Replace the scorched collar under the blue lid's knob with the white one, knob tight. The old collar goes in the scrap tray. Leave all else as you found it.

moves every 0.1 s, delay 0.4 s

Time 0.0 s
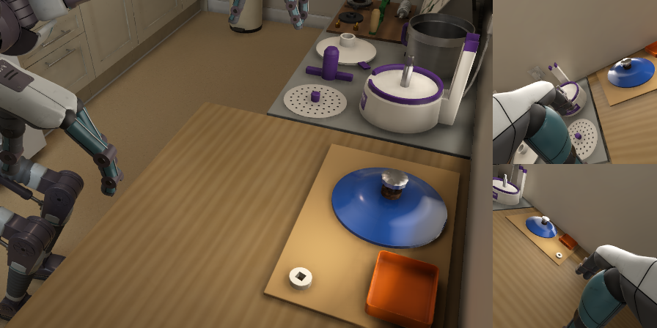C540 R436603366499600501598501483119t521486652i530630654m506630655e305589352 L509607499500600500401500517119t522514652i530370654m506370654e450600603

hold
R502500508 L498504499500494500500t500497501i500503501m500504500
R505500520 L494511499500486500500t500493501i500507501m500507500
R508500535 L489519497500476500500t500490501i500510501m500510500e502494490
R511500547 L486526496500467500500t500489500i500510500m500511500e497473487
R512500553 L484528495501463500500t500490500i500510500m500511500e494460482
R512500554 L484527496501462500500t500490500i500510500m500511500e493459477
R512501554 L487526497500468500500t500495500i500502500m500502500e494467477
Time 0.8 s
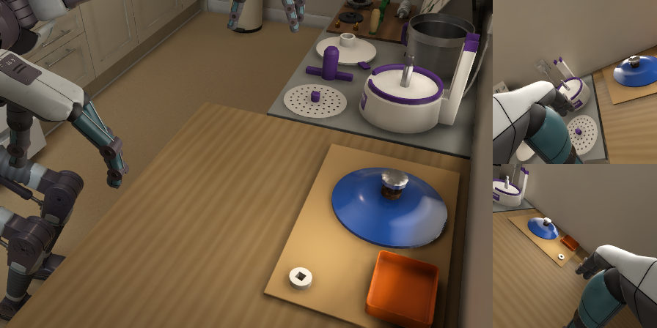C540 R438603372499600501598501482119t521486652i530630654m506630655e305586353 L507610499500600500400500502113t522509653i530376655m506375654e450601602

R513501555 L491524498500476500500t500486500i500508500m500504500e496478481
R514500556 L494523499500484501500t499497500i500501500e499490486
R514499555 L497522500501492501500t500497500m500502500e500496492
R513499554 L499516500t500504500i500499500m500502500e500498496
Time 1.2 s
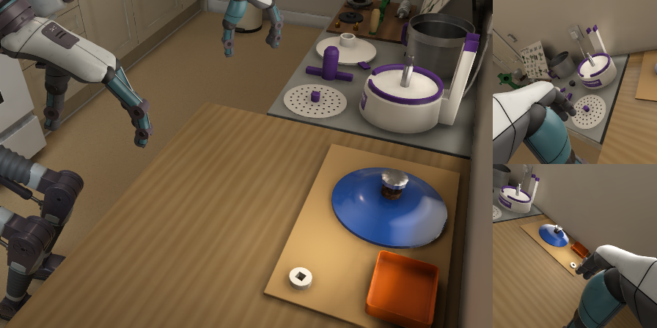C540 R443603394499600500598501482119t521486652i530630654m506630655e310571359 L500622497500600500413500450087t522496653i530389655m506389654e448587595

R511500551 L500507499500500500500i500501500e499497499
R509500542 Le500500500
R507499530
R504500517
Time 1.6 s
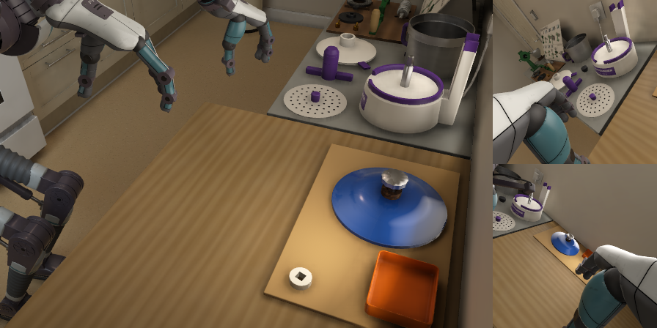C540 R449603418499600500598501482119t521486652i530630654m506630655e319555368 L498632497500600500425500434079t521490653i530391655m506390654e447581589

hold
hold
hold
hold
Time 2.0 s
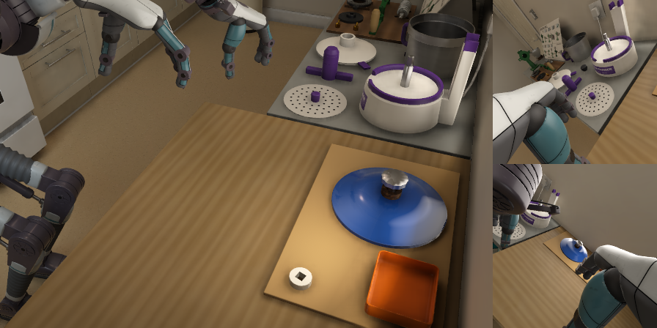C540 R453603435499600500598501482119t521486652i530630654m506630655e328544378 L498633497500600500425500434080t521492653i530392655m506392654e447581589

L500500501 B501500500
B506499498
B515497494
B526495491
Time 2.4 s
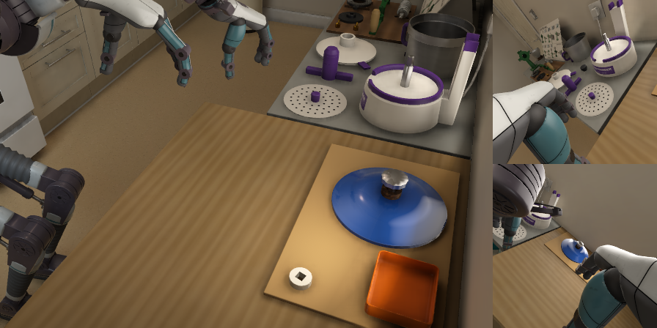C540 R453603435499600501598501483119t521486652i530630654m506630655e328543379 L498633496500600500425500434080t521492653i530392655m506392654e447581589

B536493487
B545491484
B553489482
B558488480
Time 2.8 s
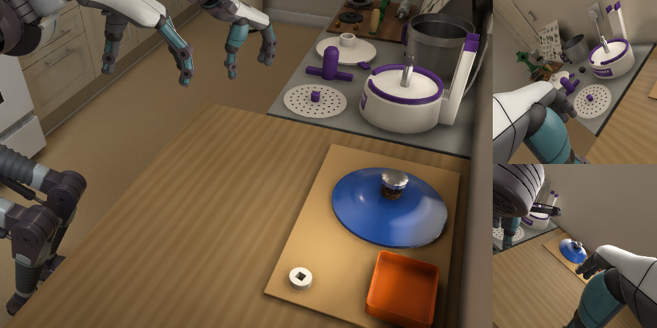C540 R455602432500600500598500481119t521486652i530630654m506630655e330543377 L501632493500600500424500435080t521492653i530392655m506392654e450581587

B562487478
B565487477
B566486477
B565486477
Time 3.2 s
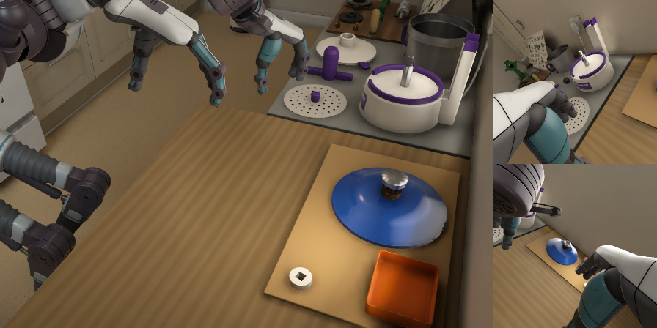C540 R471603417500600500597500477119t521486652i530630654m506630655e341543369 L519632476500600500421500439080t521492653i530392655m506392654e471581573

R500500500 B563487478
B559488479
B553489481
B546491483
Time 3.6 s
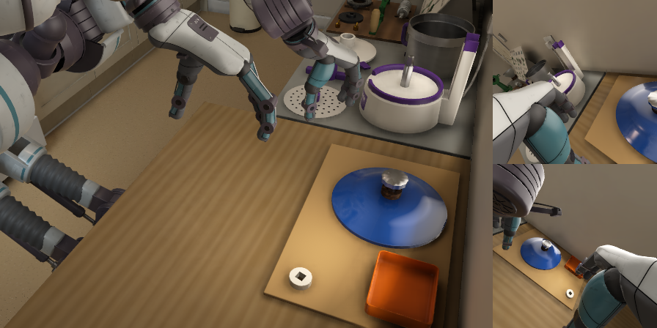C540 R490603394500600501595501470119t521486652i530630654m506630655e357543356 L542633449500600500417500444080t521492653i530392655m506392654e500581551

B538493486
B529494490
B519496494
B508499497
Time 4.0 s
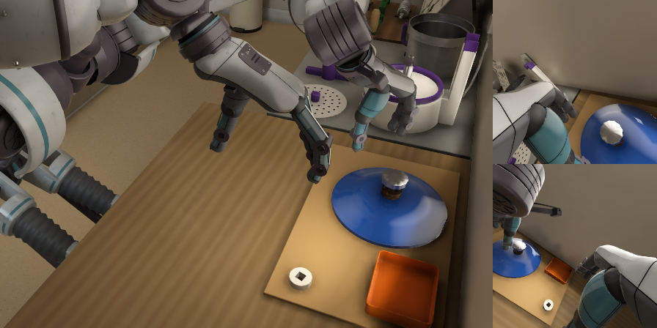C540 R506603373499600501593501464119t521486652i530630654m506630655e371543343 L561633425499600500414500449080t521492653i530392655m506392654e526581528

hold
hold
hold
hold
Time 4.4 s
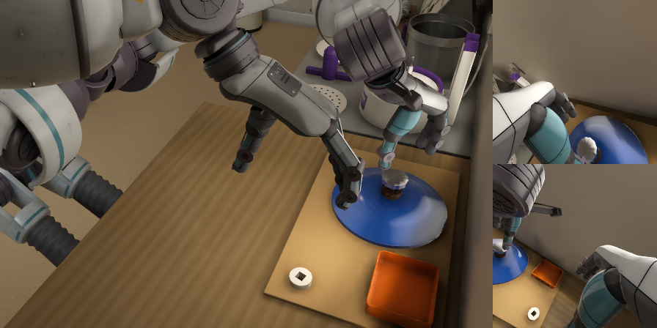C540 R512603363499600501592501462119t521486652i530630654m506630655e377543336 L569633414499600500412500452080t521492653i530392655m506392654e539581515

hold
hold
hold
hold
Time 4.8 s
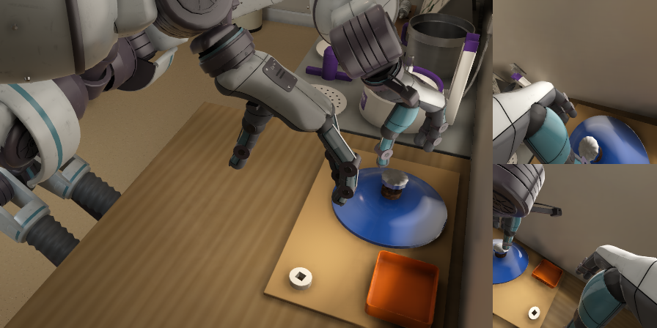C540 R511603364500600500592500462119t521486652i530630654m506630655e377543336 L568632414500600500412500452080t521492653i530392655m506392654e539581515

hold
L500501500500507500500t500499500m500501500
L499501500500515500500i500499500
L499501500500524500500t500495500i500502500m500502500
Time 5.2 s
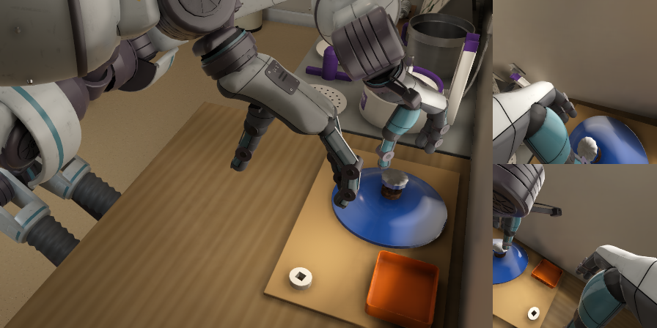C540 R512603364500600501592501462119t521486652i530630654m506630655e377543336 L569633414500600500412500452080t521492653i530392655m506392654e539581515

L498501500500531500500t500499500i500500499e501505531
L498503500499540500500t500499500m500501500
L497503501499547500500i500501500e501517548
L498504502499547500500
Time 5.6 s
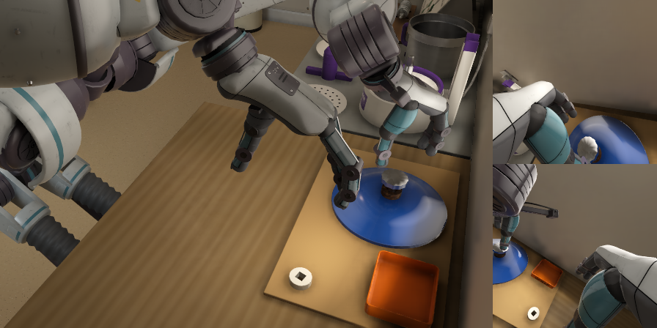C540 R512603363500600501592501462119t521486652i530630654m506630655e377543336 L568633414500600500406500466079t522492653i530392655m506392654e540582518

L498502501499545500500
L498503501499543501500e500523533
L499503501499541501500
L499502501499540501500
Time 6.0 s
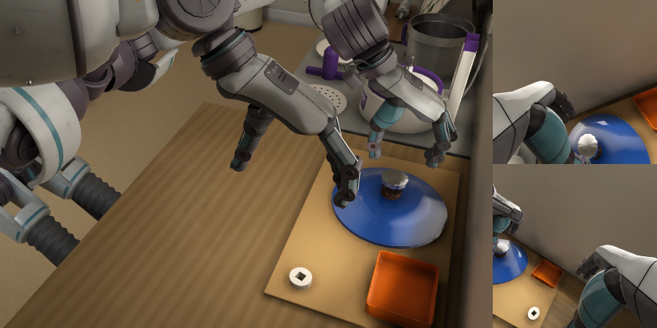C540 R512603363500600501592501462119t521486652i530630654m506630655e377543335 L567634414500600501402500518077t522490653i530392654m506393654e540586534

L499503501499539501500
L500503501499539501500e504522503
L500503501499540501500
L500502501499541501500
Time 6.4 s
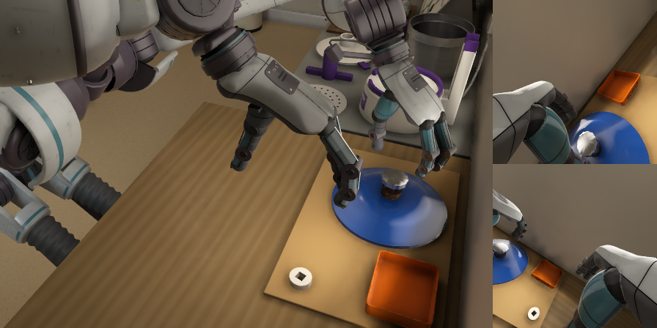C540 R512603363500600501592500462119t521486652i530630654m506630655e377543336 L566635414501600502438499579076t522490653i530394655m506393654e541596547

L500503501500542501500
L500504500501544501500e509517467
L499504500501547501500e509513458
L499503500501542501500e507509459
